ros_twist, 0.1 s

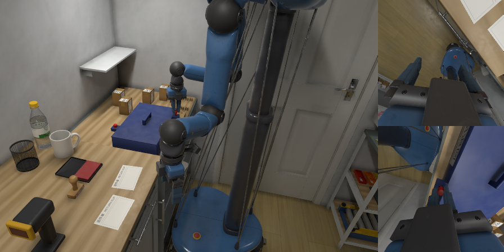R 293 -74 965, 0 0 -100, 87 50 0, 16. L 160 510 1000, 0 0 -100, 56 -83 0, 94. Base. Camera 11 1117 1639, 14 -83 -53, -98 -21 6

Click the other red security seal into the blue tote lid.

right_twist: {linear: {x: -0.001, y: -0.005, z: -0.043}, angular: {x: 0.00, y: 0.00, z: 0.00}}
right_gripper: {position: 0.000}
left_twist: {linear: {x: 0.000, y: 0.000, z: 0.000}, angular: {x: 0.00, y: 0.00, z: 0.00}}
left_gripper: {position: 0.094}
cmd_vel: {linear: {x: 0.000, y: 0.000}, angular: {z: 0.00}}
